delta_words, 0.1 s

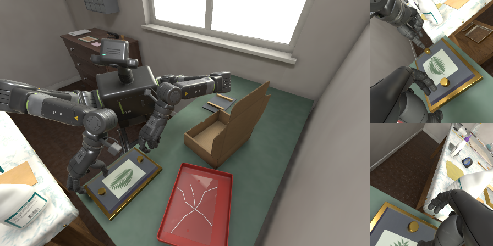R -310 522 277, 0 100 0, -70 0 -71, 62, tips 15 8 124, 23 85 125, 6 86 125, -10 40 66, -22 39 59. L -138 522 434, 0 100 0, 65 0 76, 38, tips 15 -20 124, 24 -73 126, 6 -73 125, -10 -40 66, -21 -39 60. Base. Camera 605, -1 68 73, 100 1 0

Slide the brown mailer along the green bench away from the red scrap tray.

R left 6 up 12 away 5 ccw 22t500501500i500500500m500500500r500500499l501500499 L right 27 up 12 away 14 ccw 25 close 1t500501500i500500500m500501500r500500500l500500500 B500500500
